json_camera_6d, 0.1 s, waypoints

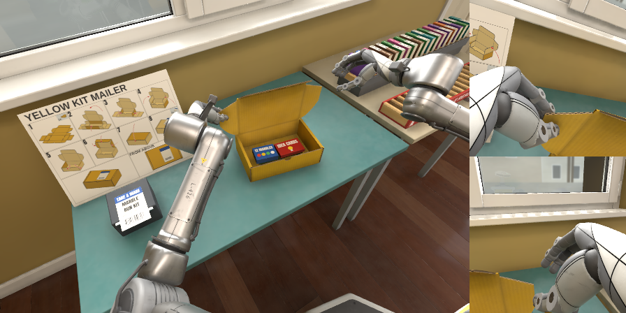R 309 -228 730, -60 28 75, 2 -93 36, 39, tips 14 23 134, 25 79 135, 7 79 135, -12 79 131. L -38 -122 747, 65 1 76, 63 54 -55, 0, tips 17 -42 134, 24 -55 134, 7 -59 135, -12 -62 130. Base. Camera 649, -7 -66 -75
{"right": {"position": [0.309, -0.228, 0.730], "rotation": [-0.796, -0.232, -0.558, 0.016, -0.931, 0.365], "gripper": 0.039, "thumb": [0.014, 0.023, 0.134], "index": [0.025, 0.079, 0.135], "middle": [0.007, 0.079, 0.135], "ring": [-0.012, 0.079, 0.131]}, "left": {"position": [-0.038, -0.122, 0.747], "rotation": [0.419, -0.840, -0.346, 0.633, 0.543, -0.552], "gripper": 0.000, "thumb": [0.017, -0.042, 0.134], "index": [0.024, -0.055, 0.134], "middle": [0.007, -0.059, 0.135], "ring": [-0.012, -0.062, 0.130]}, "base": [0.000, 0.000, 0.000]}

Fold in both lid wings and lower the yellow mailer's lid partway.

{"right": {"position": [0.321, -0.245, 0.753], "rotation": [-0.707, -0.433, -0.559, 0.019, -0.802, 0.597], "gripper": 0.039, "thumb": [0.014, 0.023, 0.134], "index": [0.024, 0.079, 0.135], "middle": [0.007, 0.079, 0.135], "ring": [-0.012, 0.079, 0.131]}, "left": {"position": [-0.038, -0.121, 0.748], "rotation": [0.422, -0.837, -0.349, 0.627, 0.547, -0.554], "gripper": 0.000, "thumb": [0.016, -0.051, 0.131], "index": [0.024, -0.052, 0.133], "middle": [0.006, -0.054, 0.133], "ring": [-0.011, -0.061, 0.131]}, "base": [0.000, 0.000, 0.000]}
